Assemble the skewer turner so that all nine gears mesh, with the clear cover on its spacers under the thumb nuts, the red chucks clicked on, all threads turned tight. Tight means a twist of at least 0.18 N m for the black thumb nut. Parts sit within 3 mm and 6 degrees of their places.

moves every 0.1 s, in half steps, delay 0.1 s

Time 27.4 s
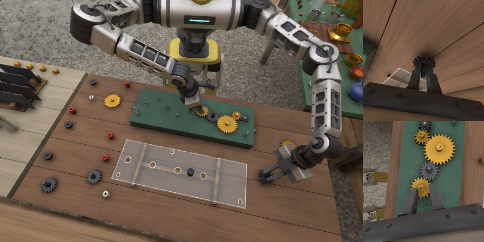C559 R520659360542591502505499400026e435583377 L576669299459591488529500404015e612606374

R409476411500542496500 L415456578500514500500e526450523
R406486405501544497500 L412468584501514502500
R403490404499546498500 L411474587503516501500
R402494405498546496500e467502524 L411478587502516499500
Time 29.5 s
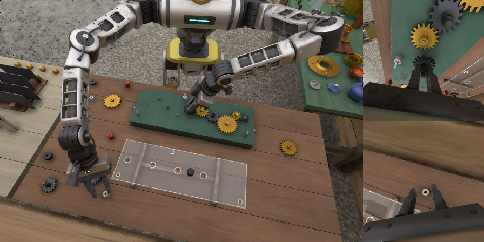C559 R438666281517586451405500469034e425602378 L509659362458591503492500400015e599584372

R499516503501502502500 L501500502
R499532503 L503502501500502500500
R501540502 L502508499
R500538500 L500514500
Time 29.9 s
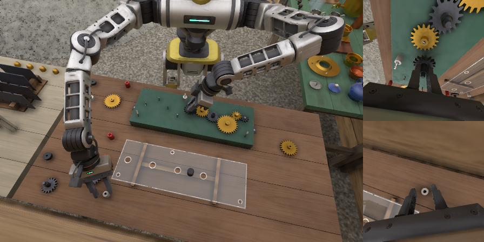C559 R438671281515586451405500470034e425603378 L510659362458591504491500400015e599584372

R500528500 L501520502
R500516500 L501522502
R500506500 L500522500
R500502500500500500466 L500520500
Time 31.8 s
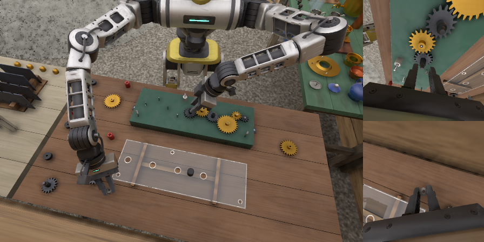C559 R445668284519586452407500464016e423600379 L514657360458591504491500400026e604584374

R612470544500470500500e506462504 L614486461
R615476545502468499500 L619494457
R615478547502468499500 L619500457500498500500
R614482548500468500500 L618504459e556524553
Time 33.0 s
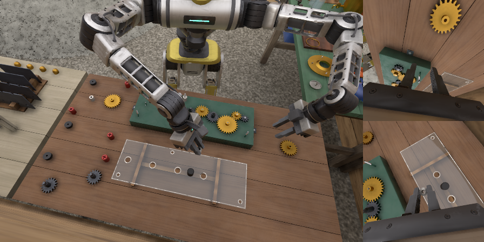C559 R520654316545586476454499411016e442587373 L591657333457590502495500400034e636597400

R614492550502468499500 L574540474499498498500
R614494548499470498500 L541534483
R609498548499470498500e581512493 L516524492
R601500545500472500500
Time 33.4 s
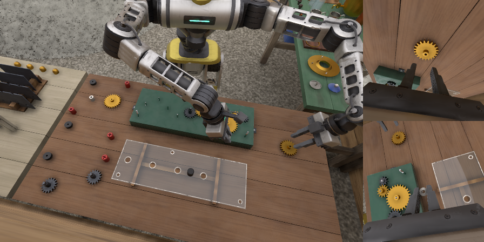C559 R546653327550586488477500403016e458590370 L608665328457590502496500400034e635601397

R581504535500478500500
R551506522500486500500
R525506510499492498500
R511502504
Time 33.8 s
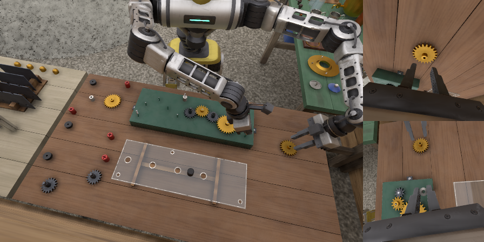C559 R564653334551586497494500400016e473593370 L609667327458591502496500400034e635601397

hold
hold
hold
R498514501 L501516502
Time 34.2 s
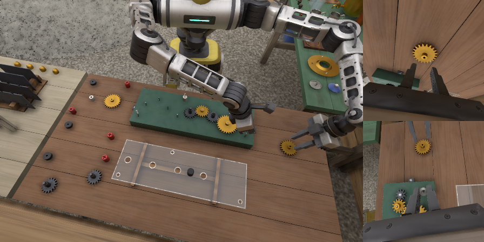C559 R565654335552586498496500400016e474594370 L608667327458591502496500400034e635601397

R498528501 L502532504502500499500
R500538500 L502538504
R500540500 L500534500
R500540500 L500526500
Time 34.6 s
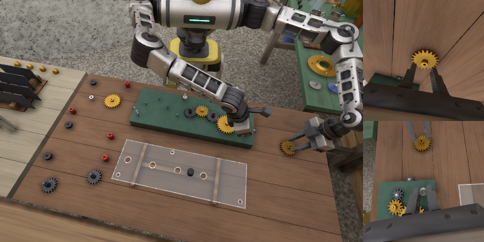C559 R565660335552586498496500400016e474597369 L609673328458591502496501400034e635603396

R499534498 L500516500
R500520500
R500506500501500502500 L500502500500500500466
hold
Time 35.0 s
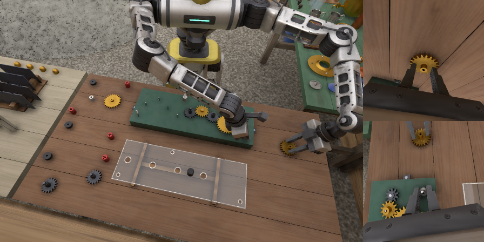C559 R565666335552586498496500400016e475601369 L609676328458591502496501400034e634605395

L500500500
hold
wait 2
R500500500500500500512
hold
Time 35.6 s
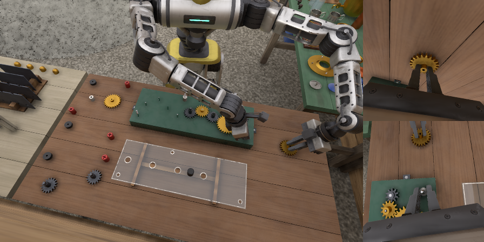C559 R565666335551586498496500400019e475601369 L609676328458591502496501400015e634605396

hold
hold
R500490500 L498490501
R500474500 L498472501
R485454496500502500500 L484446503
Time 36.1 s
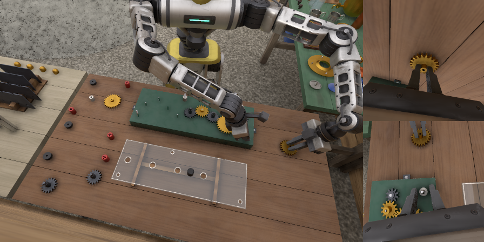C559 R565665335551586498496500400028e475600369 L609675328458591502496501400015e634605396

R462438489500508500500 L456422510500502500500
R429442481500512500506 L429416518
R399464473501516502500 L406426525500504500500e502468510
R383482467500520504500 L392442529e496470500
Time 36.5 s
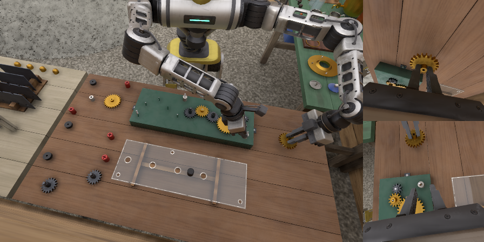C559 R556654333551586495490500400034e466592369 L600661330458591503495500400015e636599399

R380492466500522504500 L384456531501504502500e489474490
R379496469501522502500e415480521 L382464532501506502500e483478479
R378498467501522502500 L380470533e475476472
R378500467502520504500 L378476532498504501500e468474466
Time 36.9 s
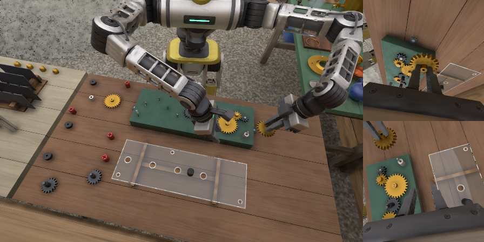C559 R530651325547587487474500403034e446586372 L574650337459591504491501400015e634593397

R378502467502520504500 L378482532498504501500e458474458
R380502466501522502500 L378486532501504502500e449474453
R380504466501522502500 L378490532501504502500e441474451
R378506467502522504500 L378496532501504502500e431476449
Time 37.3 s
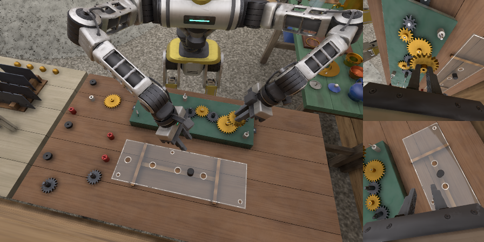C559 R502651318543588480458500409034e429586379 L547646344459591505488500401015e625587388

R378508467502522504500 L378502532500504500500e422478448
R378508467502522504500 L379510533498504501500e415482452
R379512469502520504500 L379518533499504503500e405488454
R381512468501520502500 L388530529501504502500
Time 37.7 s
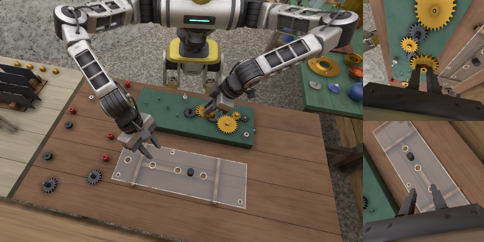C559 R475653311538589474444500417034e418588385 L520647351459591506485500401015e607582376

R378514467501522502500 L400542523500504500500
R378516467502522504500 L428546517
R381520468502522504500 L464540508
R389526471501520502500 L489528501
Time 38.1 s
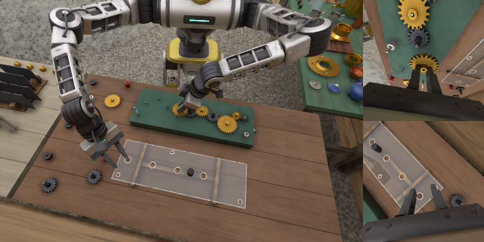C559 R448656303532590470431500428034e412593389 L498655357459591508482500402015e588584369

R399532473501518502500
R422534480501514502500
R455530488501508502500
R480520494501504502500
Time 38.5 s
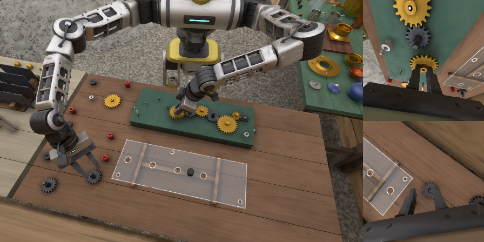C559 R426663298527591467422500437034e412600387 L496659358459591507483500402015e586585368

R494508496
R500502500
hold
R500500500
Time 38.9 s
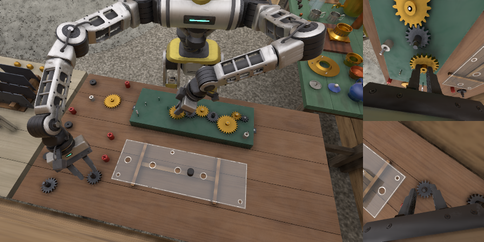C559 R423665297526591467421500439034e413602386 L497659357459591507483500402015e586585368

R502508499 L500500500
R504524498 L499500498501502502500
R504536498497500499500 L499504498
R502540499 L502510499
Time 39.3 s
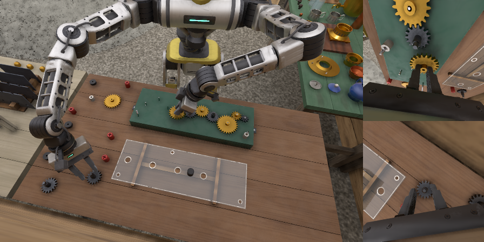C559 R423668297526591467421500439034e414603386 L497659357458591508482500402015e586586367

R500534500500500500500 L500516500
R500522500 L500520500
R500512500 L500522500
L500522500
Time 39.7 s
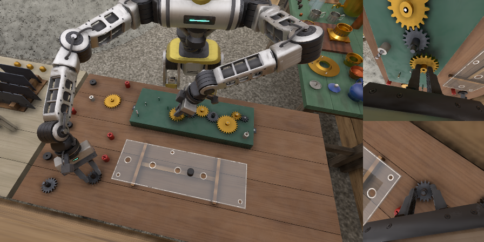C559 R424675297526591466421500439034e414607385 L497663357458590508482500402015e586588367

R500500500500500500466 L500516500
hold
L502512499499500498500
hold
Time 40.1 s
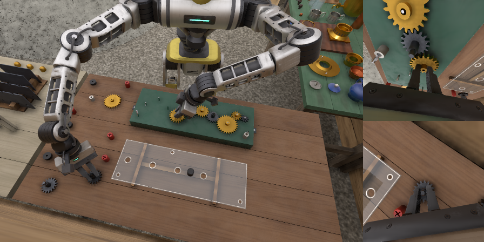C559 R424675297526591466421500439015e414607385 L496665357458590508482500402015e586589366

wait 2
L500504500
L500496500
L500482500
L500468500
L502472499e503480505
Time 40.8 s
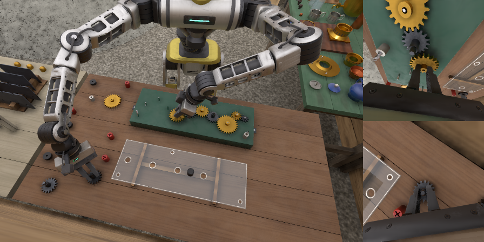C559 R424675297526591466421500439015e414607385 L496662357458591508482500402015e585588367

L502482499
hold
hold
hold
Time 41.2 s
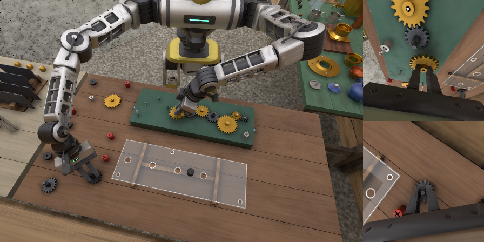C559 R424675297526591466421500439015e414607385 L497659357459591508482500402015e586585368

L498500501500486500500
L498500501500476500500
L498504501500482500500
L500512500
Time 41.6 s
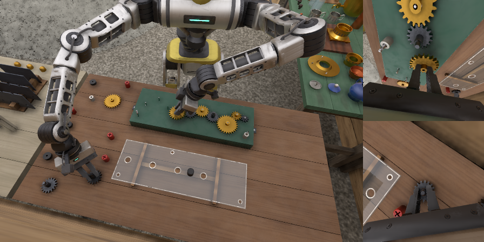C559 R424675297526591466421500439015e414607385 L496659357458591503493500400015e585583368

L500518500
L500520500
L500520500
L500518500
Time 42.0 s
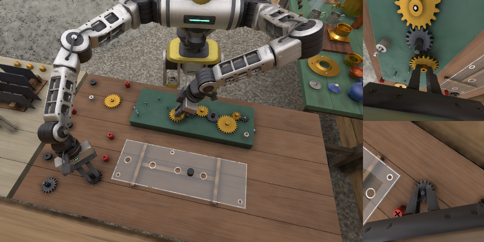C559 R424675297526591466421500439015e414607385 L496663357458591503494500400015e584584368

L500510500
hold
hold
L498502501502500499512
hold
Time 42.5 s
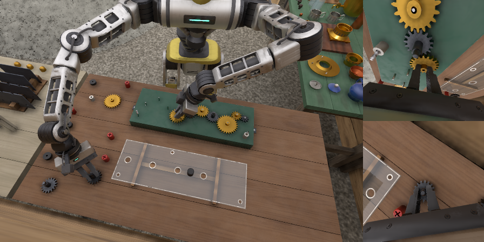C559 R424675297526591466421500439015e414607385 L497665357458591503494500400015e584585367

hold
hold
R500498500 L503498501
R501484502 L503482501
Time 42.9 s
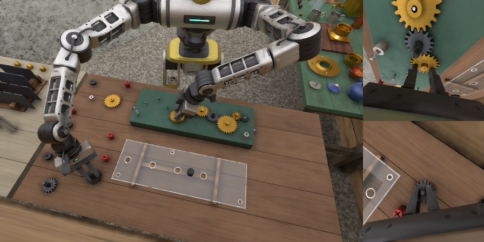C559 R424675297526591466421500439015e414607385 L496665357458591503494501400027e584585367

R508466507500496500500 L510464502
R531450532500484500500e474456525 L547452511
R557444559500472500500 L587448520499502498522
R575450577500464500500 L610456527
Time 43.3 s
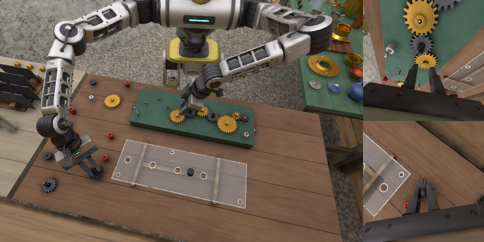C559 R428668302528591469426500432015e411602388 L504657359458591503494501400027e590582370

R581462586500458500500 L620470529499504498500e618490561
R584472588502456499500 L626480531e619502574
R586476592502456499500 L628484532501502497500e616516585
R586480592502456499500 L630488531501502497500e610530596
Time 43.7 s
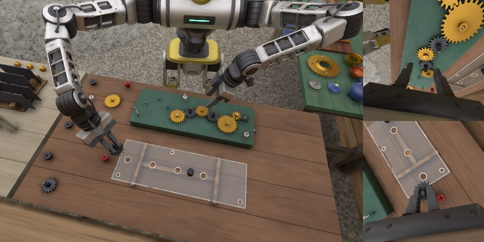C559 R446660321536591479451500413015e403595398 L530650365459591503492500400049e615579383

R586484592500454500500 L628492532501504497500e602544607
R586486592499454498500 L628494532e588558615
R586488592502456499500 L630496531501502497500
R586492592502456499500 L628500532500502496500
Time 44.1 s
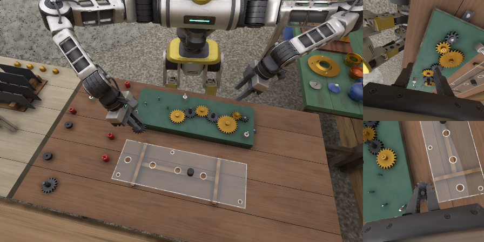C559 R465656341541591492483499402015e401592403 L559648372460591503490499400049e638589407

R583496591502454499500e513488485 L630504531502504495500
R577504587502458499500e520488477 L630506531
R569508576500464500500e521492474 L629510529501502497500
R547512553500474500500e517498479 L620518529500502496500e494562585
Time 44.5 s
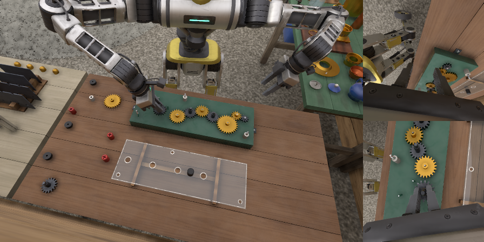C559 R483657361541591506515500401015e403590400 L587649379461592504488500401049e647609433

R527514529501484497500e511502486 L605524525e490542567
R510510513 L573526518503502496500e492528544
L542524509
L520514504
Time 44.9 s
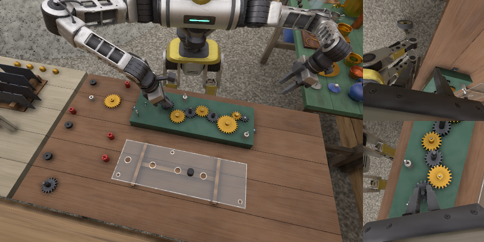C559 R488659367541590511526500403015e406590396 L606654384462592505487500401049e646620448

hold
hold
hold
R500506500
R500514500501500502500
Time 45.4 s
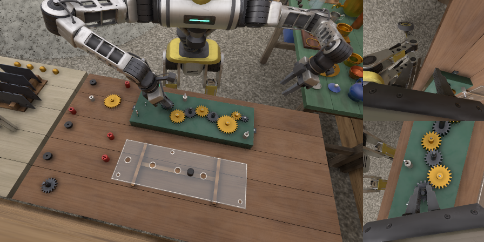C559 R488659367541590511525500403015e406590396 L607655384463593505487500401049e645621449

R499520498
R499522498
R500522500
R500518500
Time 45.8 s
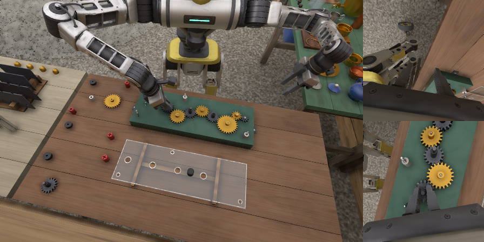C559 R488664367541591511525501403015e406591395 L607655384463593505487500401049e645621449

R500510500
hold
hold
R500502500500500500511
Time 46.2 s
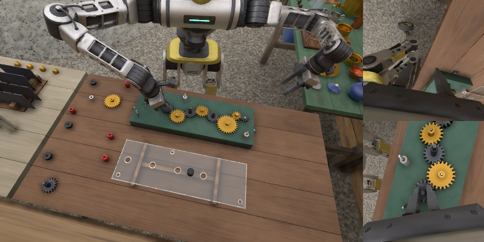C559 R488665367541591511525500403015e406593395 L607655384463593505487500401049e645621449

hold
hold
hold
R500490500
R500472500
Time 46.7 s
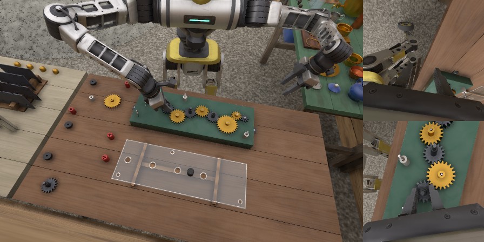C559 R488666367541591511525500403026e406593394 L607655384463593505487500401049e645621449

R482454504500504500500
R451442512500508500500
R417452522500510500508
R391476527500514500500
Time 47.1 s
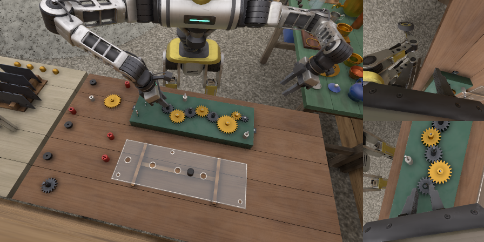C559 R483656368541591510522500403026e402591401 L608655384463593505487500401049e645621449

R380498531500516500500
R374510533500516500500
R374518533501516502500
R375524531501516502500
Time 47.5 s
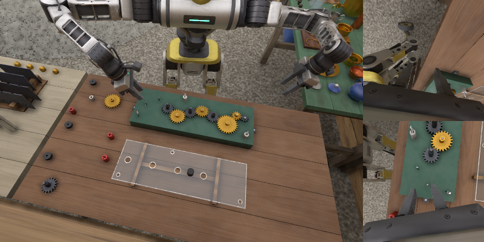C559 R457654374542590504511500401034e389600428 L607655384463593505487500401049e645621449

R381532530501516502500
R391540527501514502500e507550581
R415542523501510502500
R451536512501506502500
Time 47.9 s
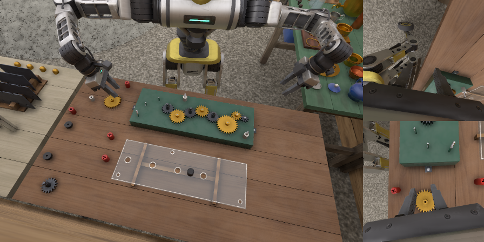C559 R432660381542591499499500400034e388612451 L607655384463593505487500401049e645621449

R478526504
hold
R498504501
L500502500
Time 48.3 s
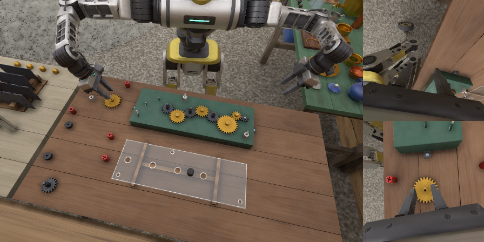C559 R425666383542591498496500400034e389615454 L607655384463593505487500401049e645621449

R500500500
R499508498 L500500500
R497524499
R498536501
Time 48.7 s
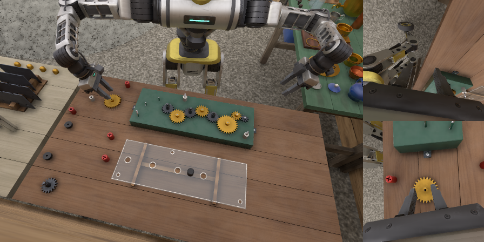C559 R425667383542591498496500400034e389615454 L607655384463593505487500401049e645621449

R500538500
R500532500
R500522500
R499512498
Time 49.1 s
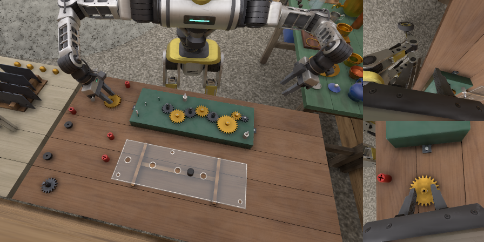C559 R425675383542591499496500400034e389614454 L607655384463593505487500401049e645621449

hold
R500500500500500500466
hold
hold
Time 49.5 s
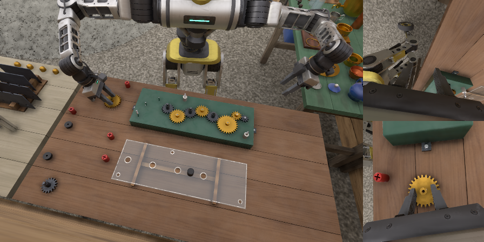C559 R425676382542591498496500400022e388614453 L607655384463593505487500401049e645621449

hold
R503490501
R504472500
R525452497499494498500
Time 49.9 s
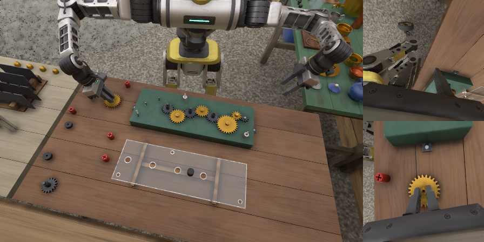C559 R425675383542591498496500400015e388614453 L607655384463593505487500401049e645621449

R562434495499486498500
R596432492500480500500
R613444491500476500500
R621458489500474500500
